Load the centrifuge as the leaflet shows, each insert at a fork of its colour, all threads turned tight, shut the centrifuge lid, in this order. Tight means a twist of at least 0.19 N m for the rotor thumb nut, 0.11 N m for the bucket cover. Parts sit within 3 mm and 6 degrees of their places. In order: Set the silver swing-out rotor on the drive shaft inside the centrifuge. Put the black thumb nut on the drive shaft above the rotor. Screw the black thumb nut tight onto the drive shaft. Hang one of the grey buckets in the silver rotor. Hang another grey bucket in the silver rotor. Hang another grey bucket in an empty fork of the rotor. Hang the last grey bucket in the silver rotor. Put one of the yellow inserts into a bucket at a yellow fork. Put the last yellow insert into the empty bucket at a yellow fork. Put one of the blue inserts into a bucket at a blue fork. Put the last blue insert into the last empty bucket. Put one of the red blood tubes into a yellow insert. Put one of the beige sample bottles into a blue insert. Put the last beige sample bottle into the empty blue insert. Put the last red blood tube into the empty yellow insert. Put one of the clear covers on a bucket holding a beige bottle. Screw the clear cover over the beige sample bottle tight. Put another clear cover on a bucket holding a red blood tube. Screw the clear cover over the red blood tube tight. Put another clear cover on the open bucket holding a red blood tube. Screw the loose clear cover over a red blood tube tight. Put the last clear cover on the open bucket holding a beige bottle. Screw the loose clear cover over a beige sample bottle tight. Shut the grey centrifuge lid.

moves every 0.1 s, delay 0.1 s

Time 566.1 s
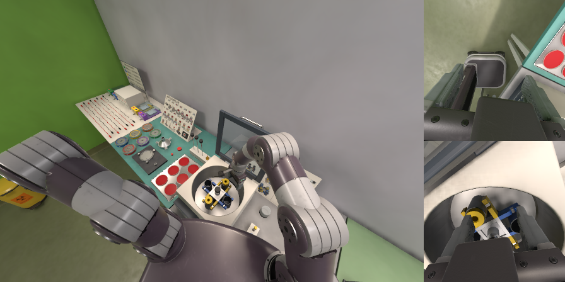C548 R536685342500600501547501412068e542571306 L397670299500600500542500591094e429553285

R546494471
R546498471
R547501472499499499500
R547504473
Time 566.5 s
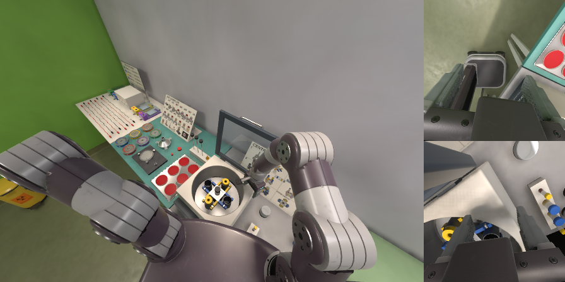C548 R555683330499600501547501412068e554564300 L397670299500600500542500591094e429553285

R548507474
R548510476499499500500
R548513477
R547515478500499499500
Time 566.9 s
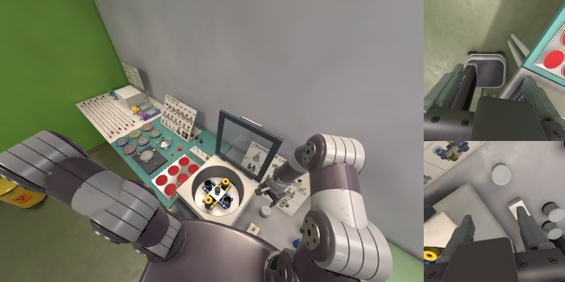C547 R576687320499600500548500412068e568564298 L397670300500600500542500591094e429553286

R546517478
R546519479500499499500
R546521479
R546521479500499499500
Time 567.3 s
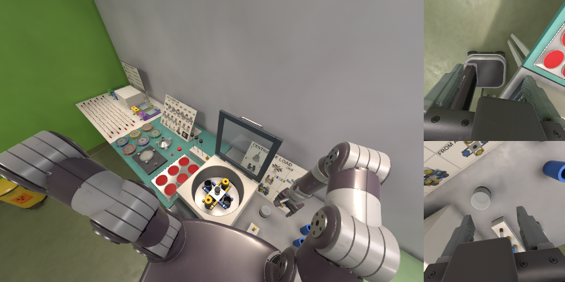C547 R595695311499600500550501413068e584570295 L396670299500600500542500591094e429553286

R546521479
R546520479500499499500
R546520479
R546520480
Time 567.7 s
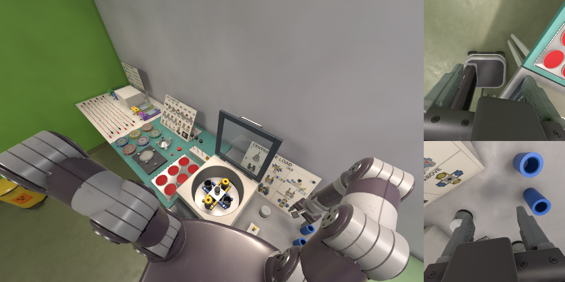C547 R615704303499600500551501414068e600578290 L396670299500600500542500591094e429553286

R543520481500499499500e532522487 Le501500500
R537520483
R526518487
R515514492
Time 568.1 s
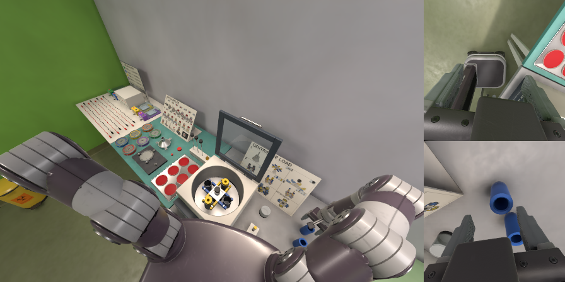C547 R632713295499600500552501414068e613588284 L396670300500600500542500591094e428553286

R506507497
R501502499
hold
hold
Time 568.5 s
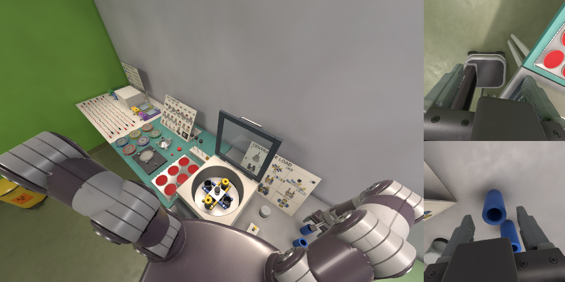C547 R635715294500600500552500414068e616592283 L396670300500600500542500591094e429553286

R500505500
R500509500
R500510500
R500508500
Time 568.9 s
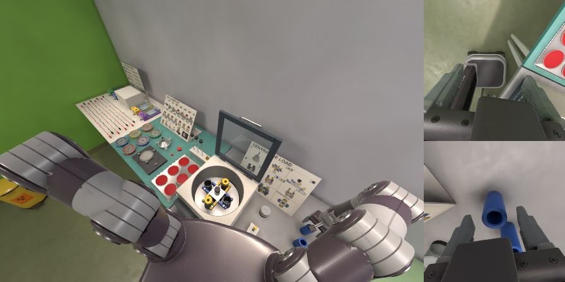C547 R635718294500600500552500414068e617594283 L396670300500600500542500591094e429553286

R500505499
R499501499
hold
R500499500500500500467
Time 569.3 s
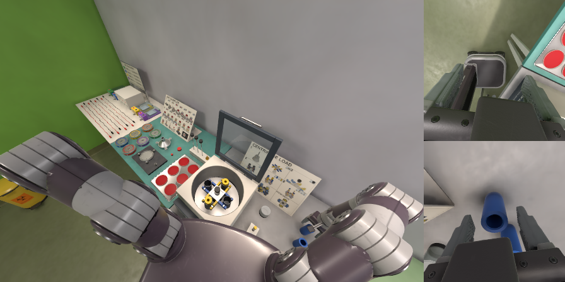C547 R635720294500600500552500414068e617597283 L396670300500600500542500591094e429553286

hold
hold
hold
hold
R499499499500500500495
